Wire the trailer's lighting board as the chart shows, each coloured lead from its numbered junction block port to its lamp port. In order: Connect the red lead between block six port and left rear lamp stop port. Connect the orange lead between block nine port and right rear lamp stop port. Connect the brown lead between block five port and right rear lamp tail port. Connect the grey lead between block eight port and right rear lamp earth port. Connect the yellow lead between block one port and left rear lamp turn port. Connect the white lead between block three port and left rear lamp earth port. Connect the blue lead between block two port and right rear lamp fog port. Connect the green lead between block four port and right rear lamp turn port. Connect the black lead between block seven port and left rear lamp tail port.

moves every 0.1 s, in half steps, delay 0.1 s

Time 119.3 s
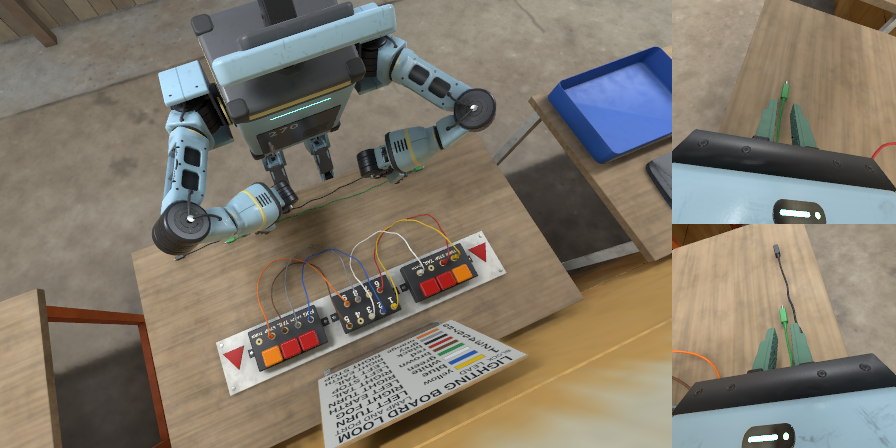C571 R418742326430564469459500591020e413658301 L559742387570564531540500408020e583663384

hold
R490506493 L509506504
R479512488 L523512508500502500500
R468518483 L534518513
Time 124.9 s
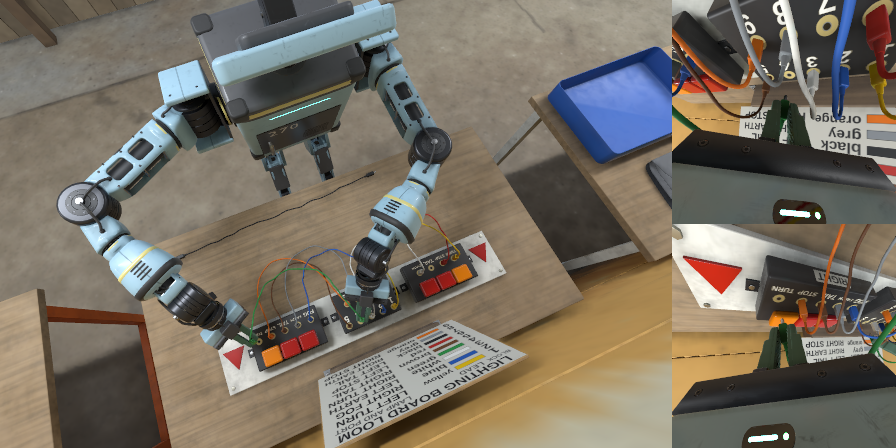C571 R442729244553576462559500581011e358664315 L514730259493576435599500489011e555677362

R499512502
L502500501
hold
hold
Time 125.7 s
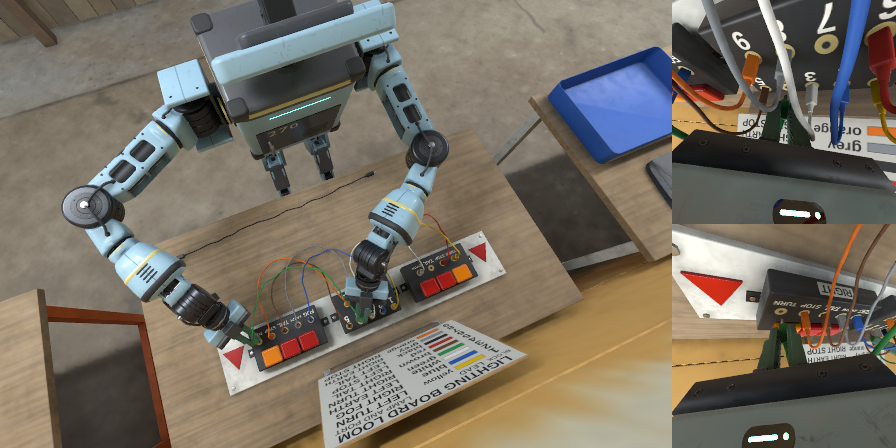C571 R442734245553576462559500581011e358666314 L514734259493576435599499489011e555680362

R500516500 L500516500
R500516500 L500516500
R500520500 L500520500
R497526501 L500526500
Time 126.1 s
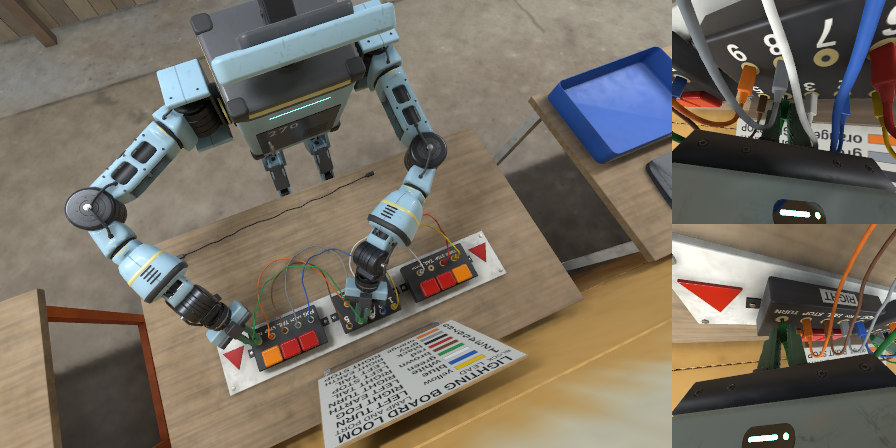C571 R442737245553575461559500581011e359667314 L514737259493576435599499489011e554681362

R497532501 L500532500
R497536501 L500538500
R497536501
R497526501505500504500
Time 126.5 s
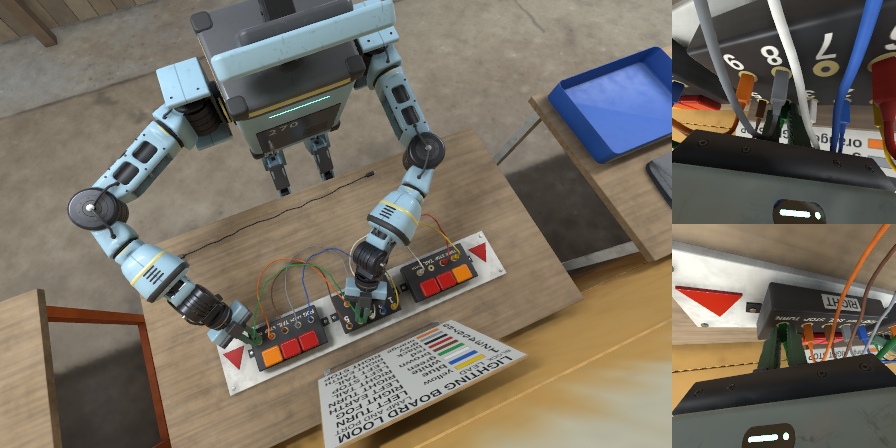C571 R442738245554574460559501581011e359668314 L514739259493574434599499489011e554683362

R497518501 L500520500
R497510501 L500510500
R497502501 L500504500
R497498501 L500498500
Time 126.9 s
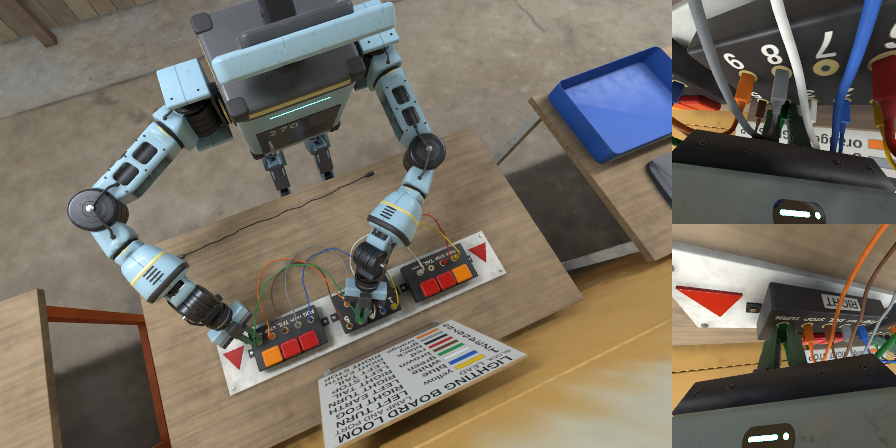C571 R442738245553575461559500581011e359668313 L514739259493575435599500489011e554683362

R497496501
hold
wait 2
R499500502
hold
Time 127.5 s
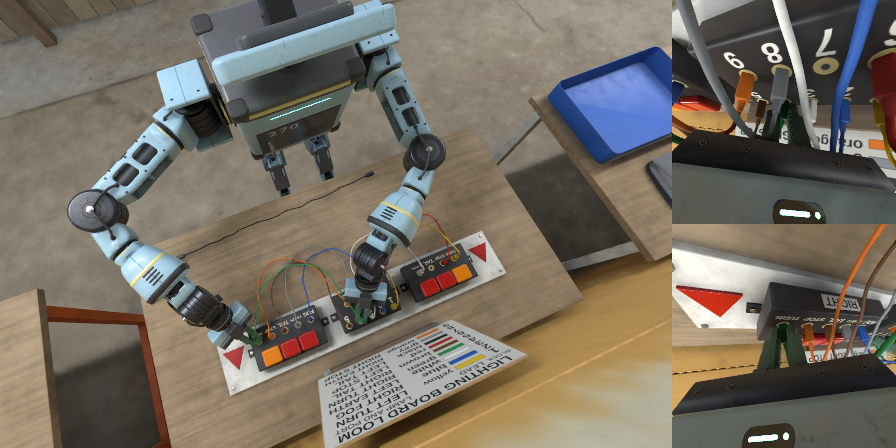C571 R442738245553576462559500581011e359668313 L514739259493576436599500489011e554683362

hold
hold
R500500500
hold
hold
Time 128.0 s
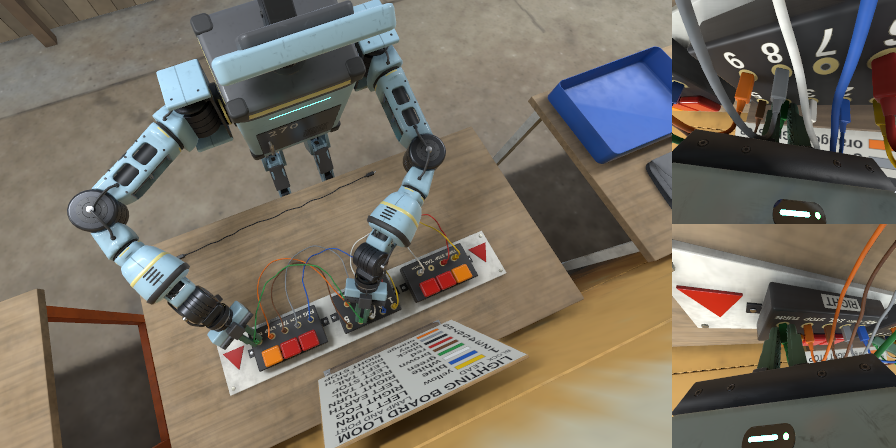C571 R442738245552576462559500581011e359668313 L514739259493576436599499489011e554683362

hold
R500500500500500500510 L500496500500500500510
R500500500500500500509 L500496500500500500509
hold
R499502502 L501506503
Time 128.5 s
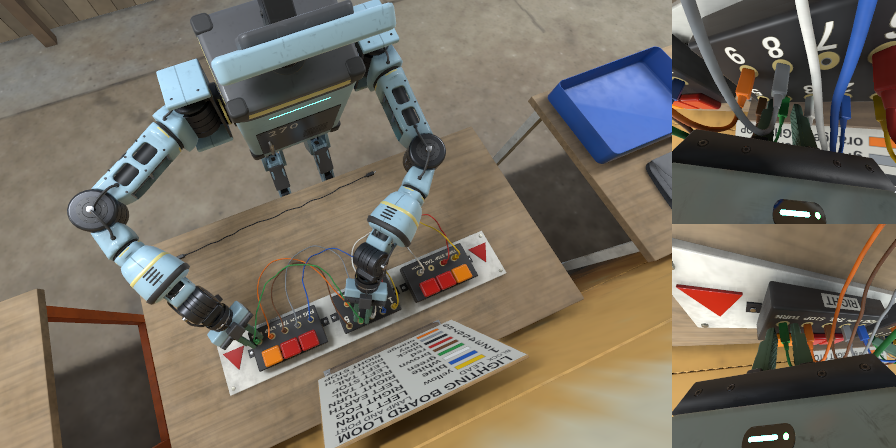C571 R442738245552576462559500581020e359668313 L514738259493576435599499489020e554682362

hold
R494492504 L501496507
R487482509 L502484516
R477466518 L503468528501502498500
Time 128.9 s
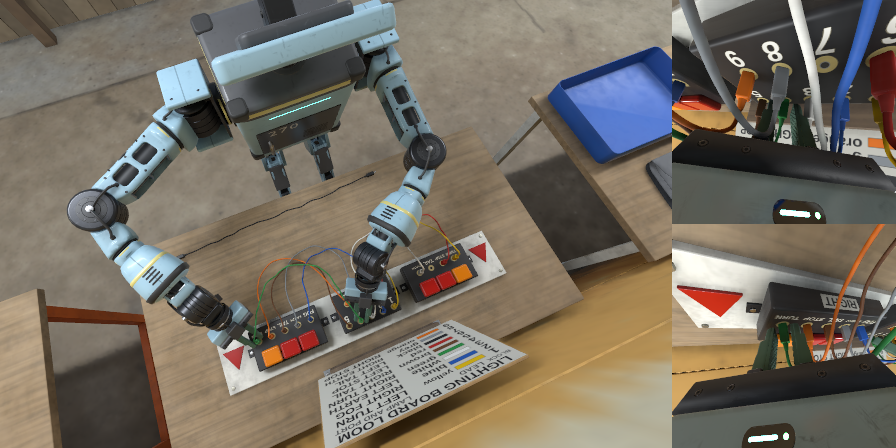C571 R441737245552576462559500581020e357667315 L515737260493576436599499489020e556681363

R468452527501498503500 L502454540503502497500
R464440536503494512500 L499440555511506494500
R464434545503488523500 L495432564519512487500
R466436546504484530500 L494434566525514483500e514432504
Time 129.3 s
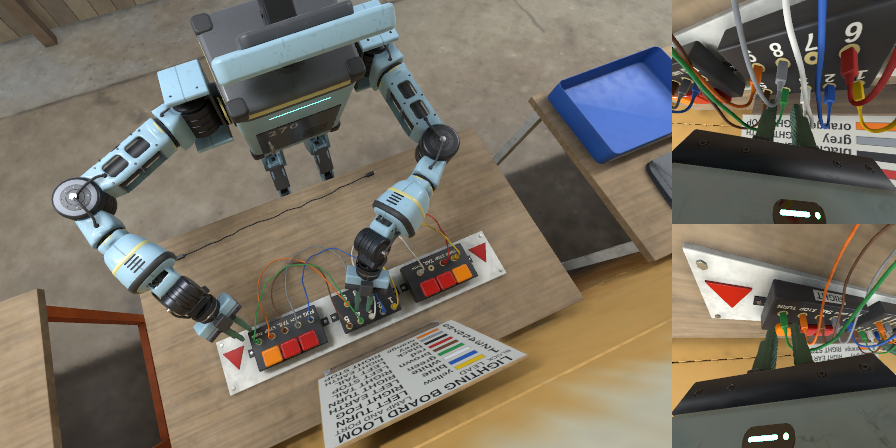C571 R434725252548580464556504583020e349664321 L515726270494580440599496485020e564673366

R469442543504482535500e494470508 L492442562528514482500
R470456541504482535500e498470505 L493454563529516480500
R470468541504482535500 L494466567531516481500
R466482542506482536500 L496480573531516481500
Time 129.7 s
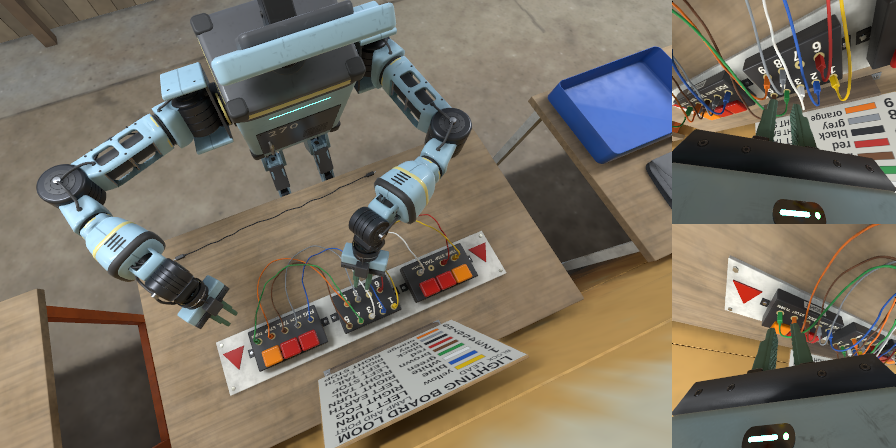C571 R426714261531590470542515589020e347658323 L513714284500590457595487472020e564661366

R466486542504482535500 L496484573529516480500
R465492543504482535500 L498492576529516480500
R461498542504482535500 L499500581531516481500
R461502542504482535500 L500504581531516481500e497478503
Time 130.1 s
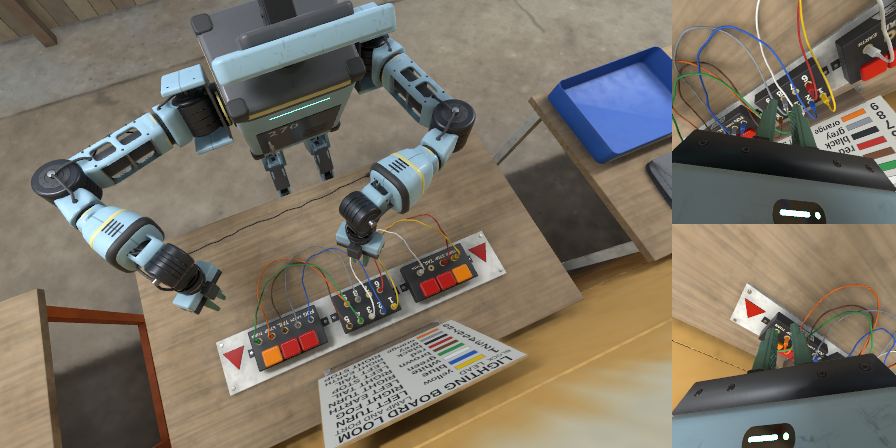C571 R418711270511596475525522594020e347657324 L513711301510597477588481457020e564656367

R461506542504482535500 L500506583529516480500
R459508541504484535500 L501508584529516480500
R459512543504484535500 L501512586531516481500
R459512543504482535500 L501514586531516479500
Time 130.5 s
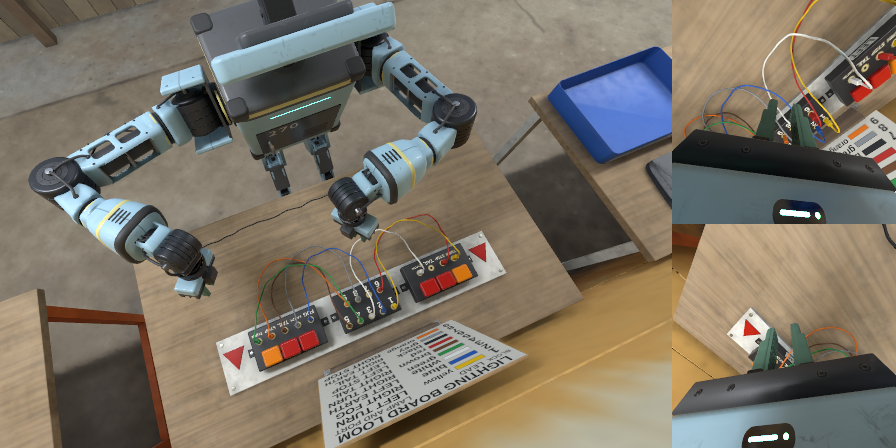C571 R409712279488597477506524597020e346656325 L513712319522597495579479443020e563653367

R459514543504482535500 L501514586530516478500e485488493
R459518541504484535500e499498502 L502518587529516480500e480470495
R458520540502484534500e499498502 L502520587529514480500e475456497
R459524543502482534500 L502524587529514480500e472466494
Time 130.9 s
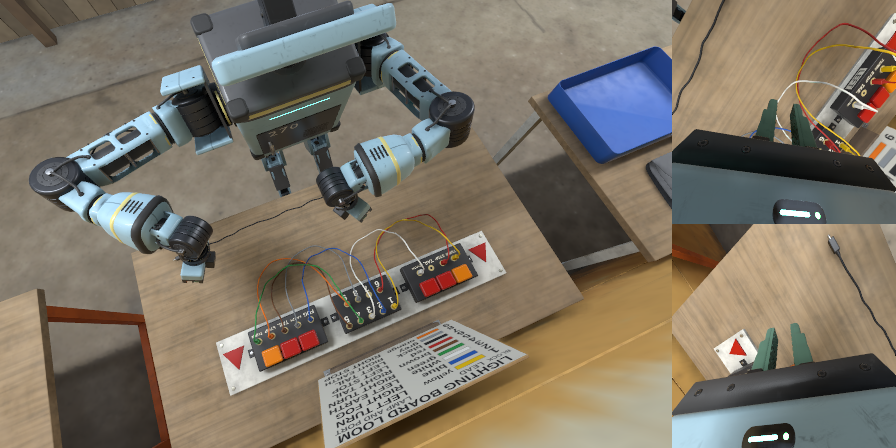C571 R400715288467591476487521597020e345657326 L514715338538592511568481429020e559647367

R458530545504482535500 L502530589531516481500e466478489
R458538540504484535500 L502538589531516481500e464492483
R460546535505484533500 L502546587528514482500e462512478
R463558529503484532500 L502560587526512481500
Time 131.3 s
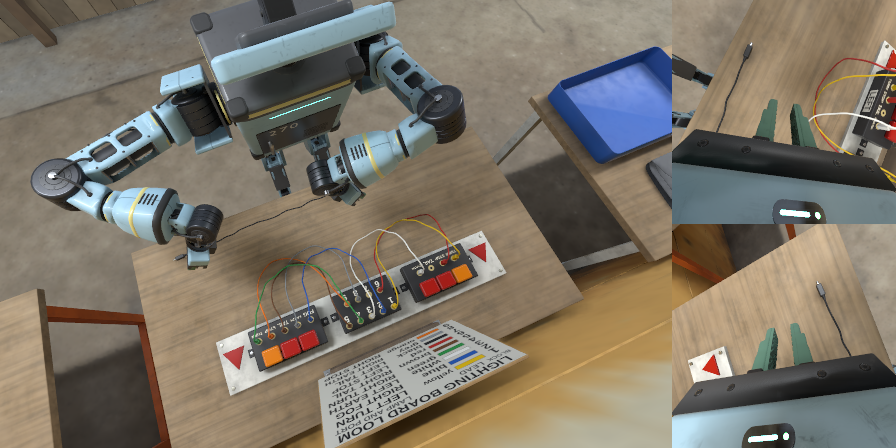C571 R391722297448581472470513594020e346659325 L514722357553581525556488418020e552646363

R467566525502484529500 L503566580525512483500
R470568528503486528500 L503566572522512486500
R471560531503490523500e517534481 L501560560518510489500
R476544529502492516500 L502544545513508491500
